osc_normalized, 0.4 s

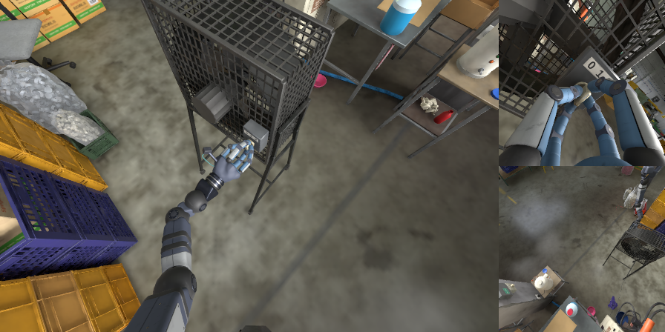R 464 271 1020, 100 9 0, 9 -100 -1, 4, tips 0 -9 146, 22 1 146, 0 10 147, -22 1 145. Base. Head 44 69. Camera 240 39 1659, 26 25 -93, 70 -71 0

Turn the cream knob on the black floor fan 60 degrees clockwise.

[-0.065, -0.004, -0.004, 0.000, 0.000, 0.000, 0.91, 0.000, -0.063, 0.031, 0.076, 0.000, 0.032, -0.008, 0.089, 0.036, -0.076, -0.013, 0.032, 0.000, 0.000, 0.000, 0.000, 0.000]
